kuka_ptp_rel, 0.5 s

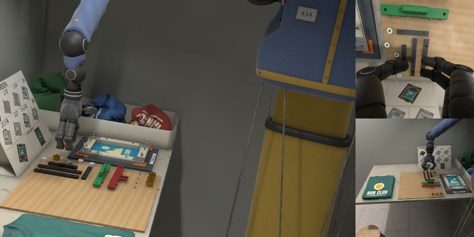R joints 45 90 -84 103 -52 -8 83, 428 -729 103, 0 1 -100, 95 30 0, 26, tips 0 -25 158, 15 23 160, -15 23 160. Torso joints 945. Camera 2032 233 803, -90 -33 -28, -38 91 15

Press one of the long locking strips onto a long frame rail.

PTP_REL {A1 0.33, A2 -3.62, A3 1.19, A4 -4.82, A5 -1.40, A6 0.61, A7 -1.09}
GRIP(26.0)
